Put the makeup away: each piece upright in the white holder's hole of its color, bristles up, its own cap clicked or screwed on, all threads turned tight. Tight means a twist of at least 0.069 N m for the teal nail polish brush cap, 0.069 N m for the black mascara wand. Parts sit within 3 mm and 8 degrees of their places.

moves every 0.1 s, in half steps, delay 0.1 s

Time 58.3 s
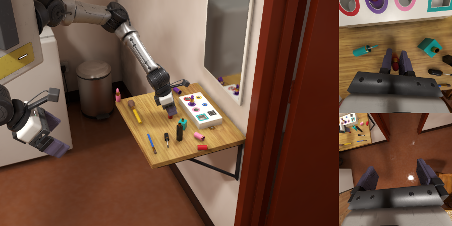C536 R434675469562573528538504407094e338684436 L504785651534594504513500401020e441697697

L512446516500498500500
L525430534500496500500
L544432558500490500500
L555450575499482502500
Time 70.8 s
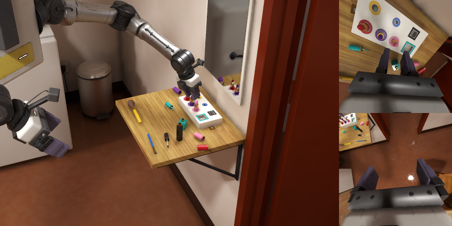C536 R434675469562573528538504407094e338684436 L525765653528596507571485431030e450693692

L450460475464414495500
L450470475463412496500
L451480474464412499500
L453488473463412501500
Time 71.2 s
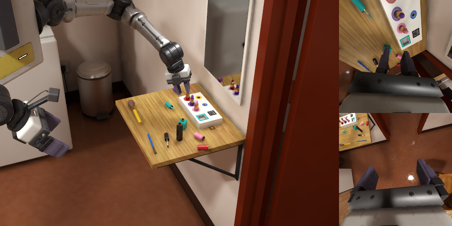C536 R434675469562573528538504407094e338684436 L514757648529596500595471490030e446684700

L458496473463412501500
L461504475462412503500
L467516473462412503500
L477530472461412504500
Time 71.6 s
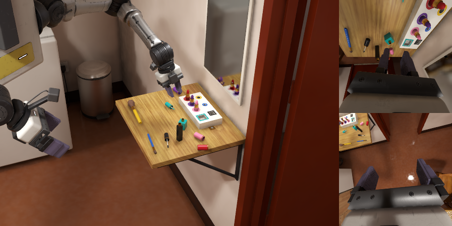C536 R434675469562573528538504407094e338684436 L506756642530595494581478555030e443681702

L487542473465422506500
L500548479472438505500
L509544487482458504500
L514534491490476502500
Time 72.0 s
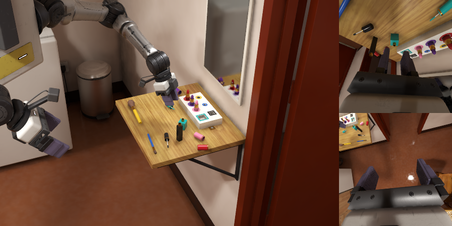C536 R434675469562573528538504407094e338684436 L504765637531594488543497590030e438694701

L510522494496490500500
L505512498
L503504499500500500500
hold
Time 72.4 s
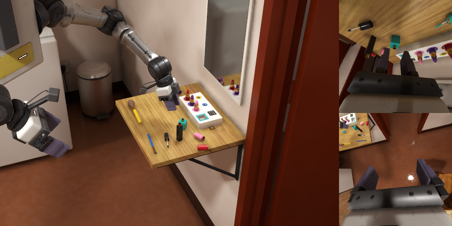C536 R434675469562573528538504407094e338684436 L506769636532594488536500593030e437701698

hold
hold
L505510498500500500512
L514522494
L527542487
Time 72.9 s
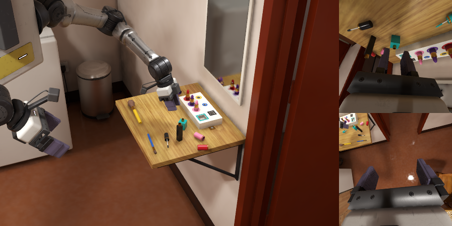C536 R434675469562573528538504407094e338684436 L506770636532594488536500593030e437702697

L538556484
L541562483
L537556486
L526542489
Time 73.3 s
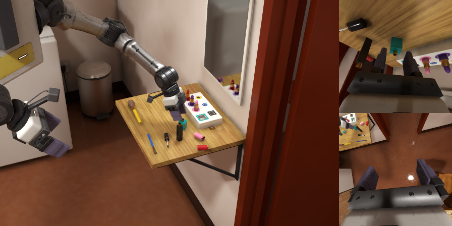C536 R434675469562573528538504407094e338684436 L513780633532594488536500593042e439712689

L515526492
L508512498
hold
hold
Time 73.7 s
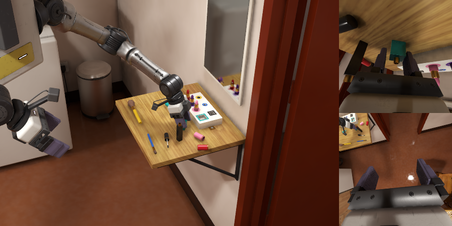C536 R434675469562573528538504407094e338684436 L517786631532594488536500593042e440717683

hold
L500498500500500500484
hold
hold
hold
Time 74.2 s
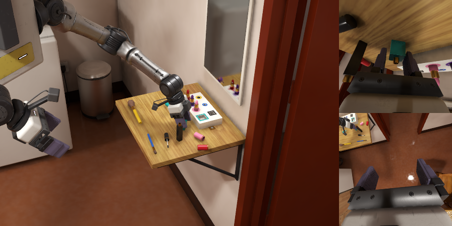C536 R434675469562573528538504407094e338684436 L517786632532594488536500593042e440717683

hold
hold
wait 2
L500494500
L500480500
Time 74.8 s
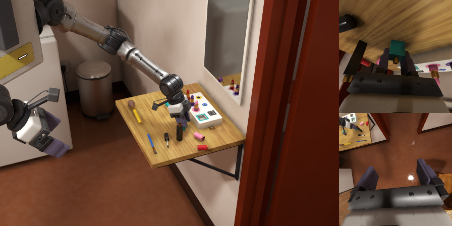C536 R434675469562573528538504407094e338684436 L517786632532594488536500593030e440717683

L507458504500492500500
L518436509501476503500
L535430519501458503500
L556438528501444503500
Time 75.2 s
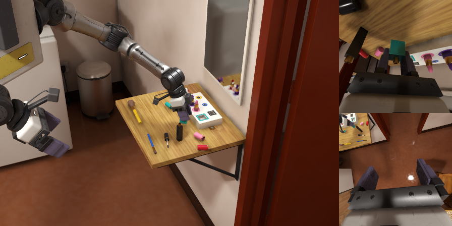C536 R434675469562573528538504407094e338684436 L519777633532594492525500597030e441714685

L571458533501434503500
L575482533500432500500
L564506530502438496500
L541526520502452496500
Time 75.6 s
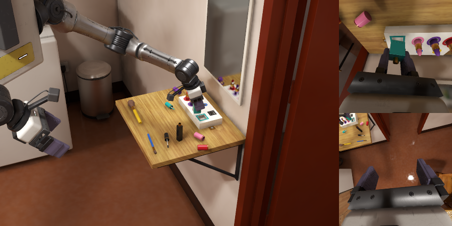C536 R434675469562573528538504407094e338684436 L532769639532595505485500599030e448715678

L521534511502470496500
L507532504
L502522501501496498500
L499512502
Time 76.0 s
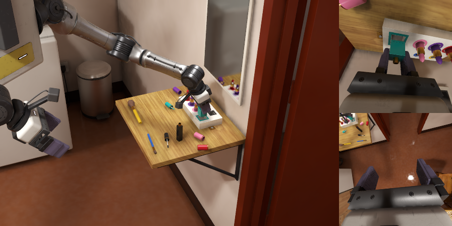C536 R434675469562573528538504407094e338684436 L538776642531594514461500592030e450718670

L500504500
hold
hold
L501504498
L501508498
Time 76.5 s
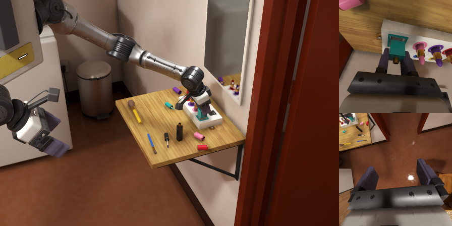C536 R434675469562573528538504407094e338684436 L538777642532594514461500592030e450719670

L500514500
L499516502
L500520500498502499500
L498520499
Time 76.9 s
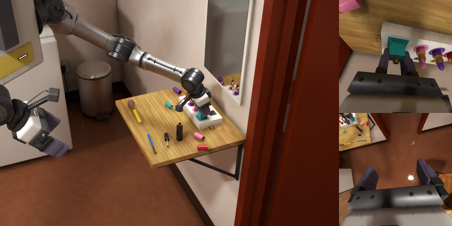C536 R434675469562573528538504407094e338684436 L538779642532594514461500592030e450720668

L498518499500500500500
L498512499
hold
L498504499
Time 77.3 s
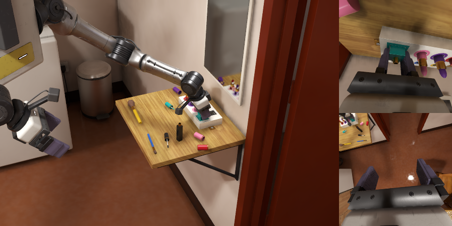C536 R434675469562573528538504407094e338684436 L538782642532594513461500592030e450721667

hold
hold
L498504499500500500510
L498504499500500500509
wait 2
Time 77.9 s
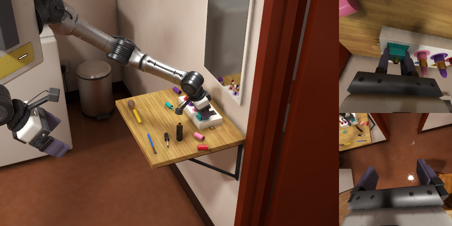C536 R434675469562573528538504407094e338684436 L538783642532594513461500592034e450721667

hold
hold
L498492499
L492476498
L482450491
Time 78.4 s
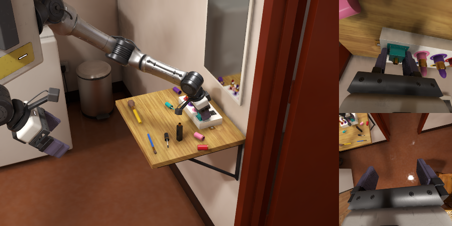C536 R434675469562573528538504407094e338684436 L538783642532594513461500592039e450721667

L471424482502500501500
L457414466504498502500
L442422446504496505500e497486523
L430440428504492505500
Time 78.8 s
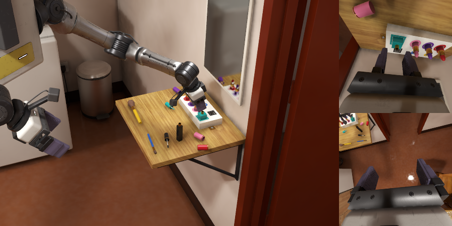C536 R434675469562573528538504407094e338684436 L532769638532594514461499592039e448718674

L423458420503488504500
L418476411502484501500
L418492408500482500500
L427508416496480498500
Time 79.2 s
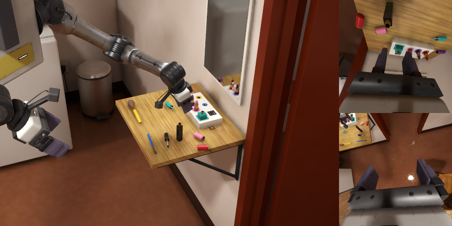C536 R434675469562573528538504407094e338684436 L517759622529594519454496589039e447721672

L444524431495480497500
L465534454496482498500
L488534480498490499500
L501524498498496499500
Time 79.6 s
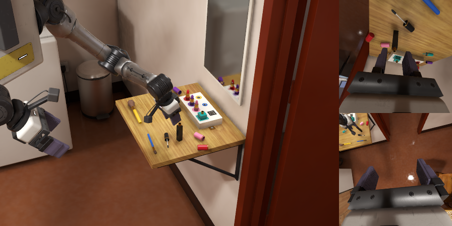C536 R434675469562573528538504407094e338684436 L505763608528594521442499581039e443729663

L504514505
L504506502
hold
hold
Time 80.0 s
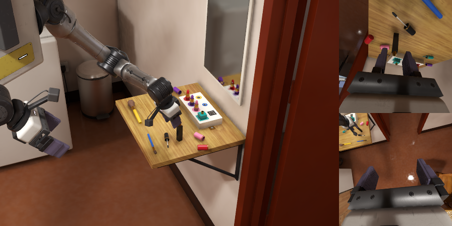C536 R434675469562573528538504407094e338684436 L505766607528594520441500580039e442731662

hold
L504508505500498500491
L511518508
L519536515
L525548520500498500500e503498499
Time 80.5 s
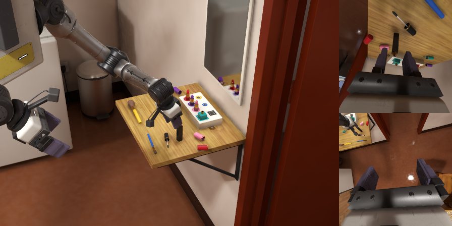C536 R434675469562573528538504407094e338684436 L506768608528594521440500580039e442731662

L527554521
L528548520
L520534513
L511520508
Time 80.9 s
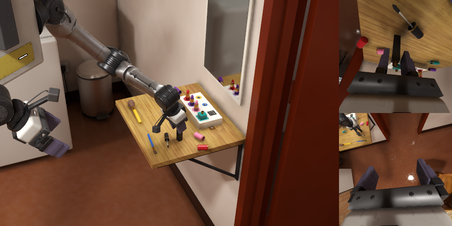C536 R434675469562573528538504407094e338684436 L512778613527594521439500579030e442731661

L504508505
hold
L500500500
hold
L500500500500500500484
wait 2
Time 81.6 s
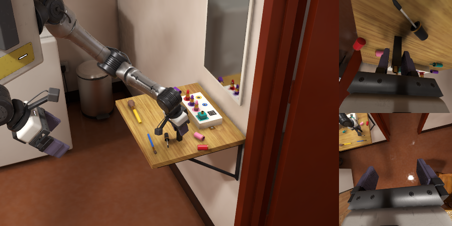C536 R434675469562573528538504407094e338684436 L513781614527594521439500579030e442731661

hold
hold
hold
L500498500
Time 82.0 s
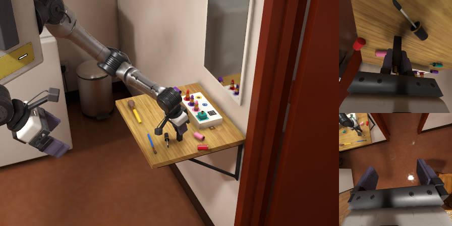C536 R434675469562573528538504407094e338684436 L513781614527594521439500579018e442731661

L500486500500500500496
L502468501
L510442507
L520420518498502499500
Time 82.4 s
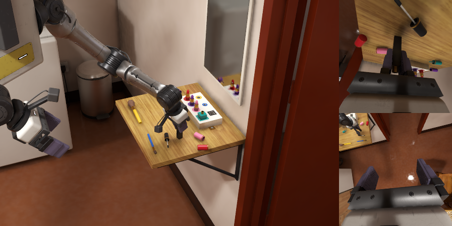C536 R434675469562573528538504407094e338684436 L513777614527594521439500579018e442730661

L540420540496504498500
L556436557496506500500
L569458571496508498500e527456535
L576474575498512499500
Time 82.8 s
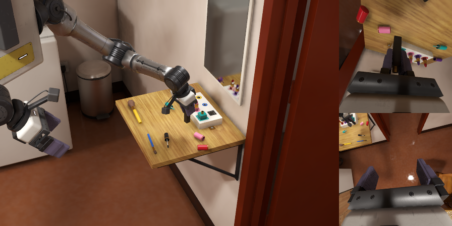C536 R434675469562573528538504407094e338684436 L522762623529594517442502581018e447724667

L578490578499516497500
L577502577501516498500
L573516575503518499500
L570528572504518502500
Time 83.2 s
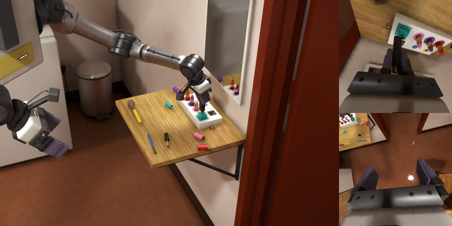C536 R434675469562573528538504407094e338684436 L538761639531594514451503587018e452716672

L554538556504516502500
L537542538504512500500
L516538517504508500500
L504530505
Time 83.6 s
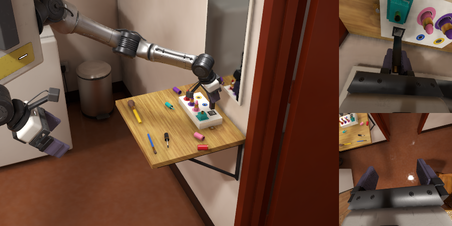C536 R434675469562573528538504407094e338684436 L548767649531594513460501591018e457713668

L500518500
L500510500
hold
hold
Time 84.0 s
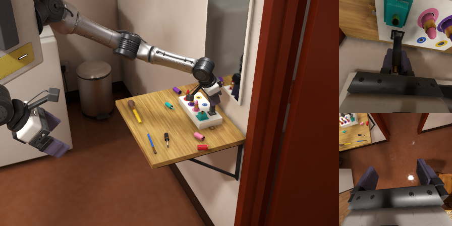C536 R434675469562573528538504407094e338684436 L549771650531594514461500592018e457714666

hold
L499504497498500499500
L499510497
L500516500
L500522500
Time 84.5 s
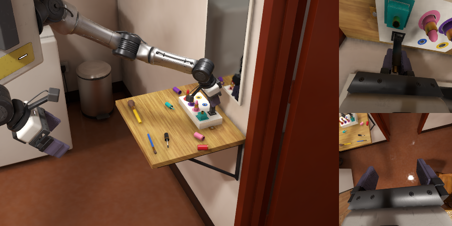C536 R434675469562573528538504407094e338684436 L549773650532594513461501592018e457715666

L501526498
L500530500
L500526500
L500518500
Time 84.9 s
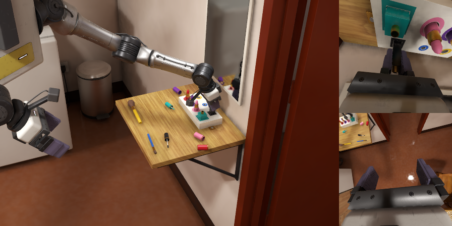C536 R434675469562573528538504407094e338684436 L549778650532594513461500592018e457716663

L500508500
hold
hold
L500504500500500500513
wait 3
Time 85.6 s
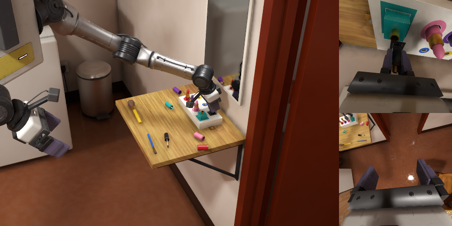C536 R434675469562573528538504407094e338684436 L549779650532594513461500592018e457717662

hold
hold
L498490499
L493478496
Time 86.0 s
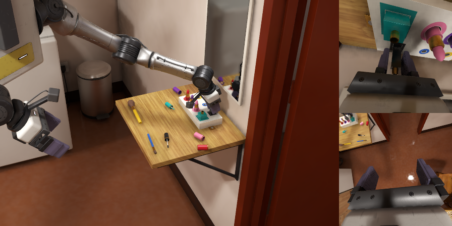C536 R434675469562573528538504407094e338684436 L549780650532594513461500592031e457717662

L483456498494492499500
L470434502483480498500
L455426512471464496500e457488577
L439436524462450495500
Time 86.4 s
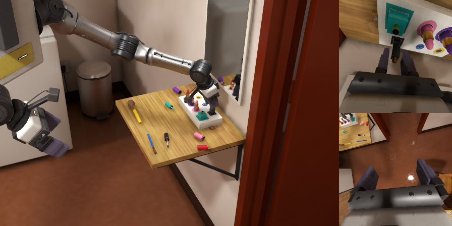C536 R434675469562573528538504407094e338684436 L546774649532594511457504590031e454716669

L429454535454442496500
L421470542451440499500
L421482546451440503500
L420492548452440506500
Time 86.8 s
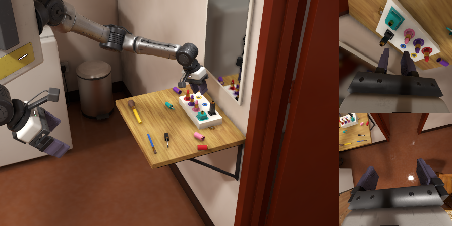C536 R434675469562573528538504407094e338684436 L532761655534594494426531560031e439716685

L421502551450440509500
L419512550449440511500
L422520549450442514500
L426528544449442518500
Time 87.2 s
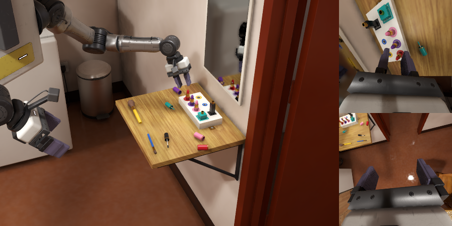C536 R434675469562573528538504407094e338684436 L515760666536590475409539511031e418723691

L433538541450444521500
L438550535449444523500
L454558523454452523500
L473562508462462520500
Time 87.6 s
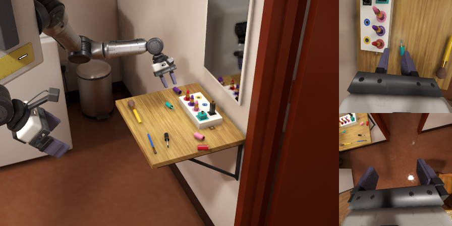C536 R434675469562573528538504407094e338684436 L502766673537584460409524467031e402731686

L492552498474474515500
L501538494486486509500
L504522493495494504500
L502512496
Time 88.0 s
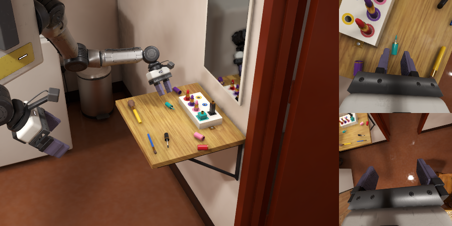C536 R434675469562573528538504407094e338684436 L497778675538578449419501442031e401736680

L501506498
hold
hold
hold
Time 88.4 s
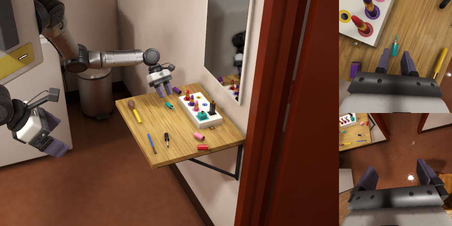C536 R434675469562573528538504407094e338684436 L498780674537577449420500440031e401736679

L504508497
L506520492
L509534487
L511542483
L509536487
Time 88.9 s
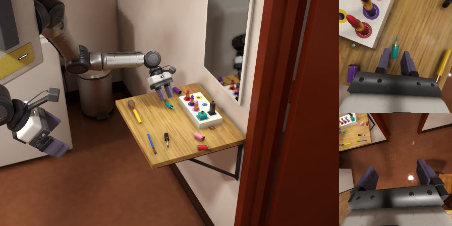C536 R434675469562573528538504407094e338684436 L499783673537578449420500440031e403737678

L507524490
hold
hold
hold
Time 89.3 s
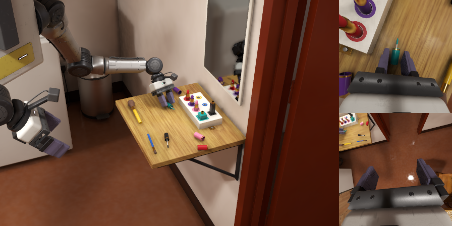C536 R434675469562573528538504407094e338684436 L500790671537577449420500440031e405739675

L500500500500500500483
hold
hold
hold
hold
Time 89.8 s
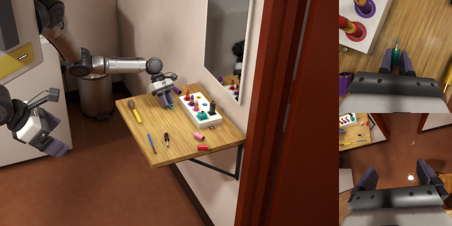C536 R434675469562573528538504407094e338684436 L500790671537577449420500440018e405739675

hold
L500492500
L500476500
L504452500511504497500
L512426495526510494500
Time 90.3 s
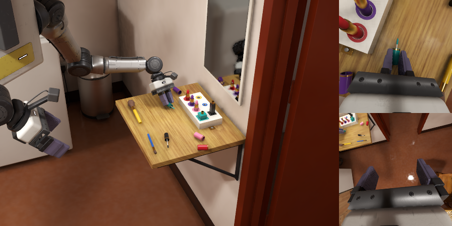C536 R434675469562573528538504407094e338684436 L500787671537578449420500440017e404738676

L522414485543514491500
L533418472554518493500
L540428463558522493500
L548436457562524495500
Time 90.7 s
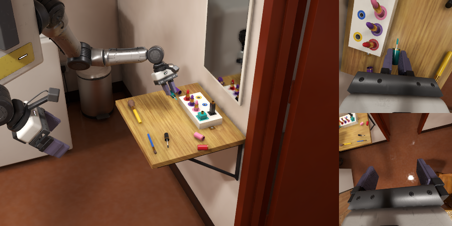C536 R434675469562573528538504407094e338684436 L504772668538587469415519451017e405734682

L551446455562526499500
L555452452563526502500
L556458451563526504500
L554466450564526507500
